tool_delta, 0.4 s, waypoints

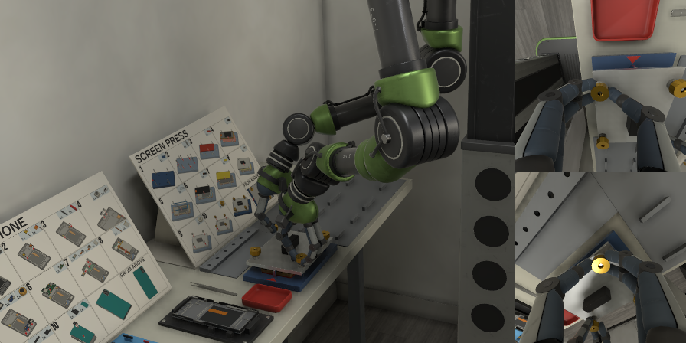R -5 734 1543, 2 100 0, 91 -1 42, 15, tips 0 -18 145, 12 15 146, -12 15 146. L 38 734 1381, 0 100 -2, -81 1 59, 15, tips 0 18 145, 12 -14 146, -12 -14 145. Base. Camera 1599, -3 36 93, 100 8 0

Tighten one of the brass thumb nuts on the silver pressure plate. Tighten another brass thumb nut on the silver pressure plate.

R500502499501501507504t500497500i500503500m500503500 L500499499498499507504t500503500i500498500m500497500 B500500500
